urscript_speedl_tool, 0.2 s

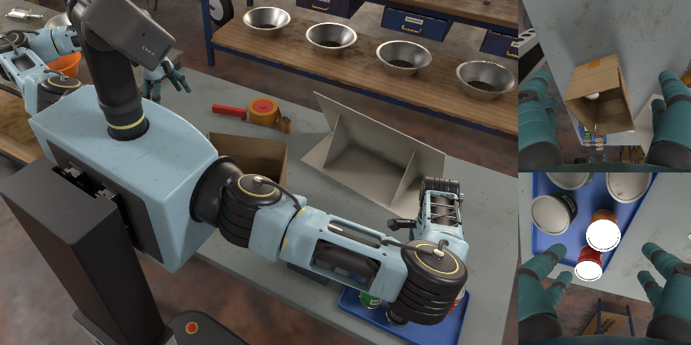R 379 894 565, 11 99 -1, 12 -1 99, 80, tips 18 -48 131, 19 48 131, -19 48 131, -19 -48 131. L -265 756 991, 18 98 -11, 51 0 86, 112, tips 19 66 131, 19 -66 131, -19 -66 131, -19 67 131. Base. Camera 1839, -1 73 68, 100 1 0

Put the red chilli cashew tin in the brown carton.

speedl(in_tool([-0.183, -0.112, 0.109, -0.08, -0.08, -0.79]), a=5) # right
rq_move(70) # right
set_thumb([0.000, 0.000, 0.000]) # right
set_index([0.000, 0.000, 0.000]) # right
set_middle([0.000, 0.000, 0.000]) # right
set_ring([0.000, 0.000, 0.000]) # right
speedl(in_tool([0.000, 0.000, 0.000, 0.00, 0.00, 0.00]), a=5) # left
rq_move(1) # left
set_thumb([0.000, 0.000, 0.000]) # left
set_index([0.000, 0.000, 0.000]) # left
set_middle([0.000, 0.000, 0.000]) # left
set_ring([0.000, 0.000, 0.000]) # left
set_base([0.000, 0.000, 0.00])
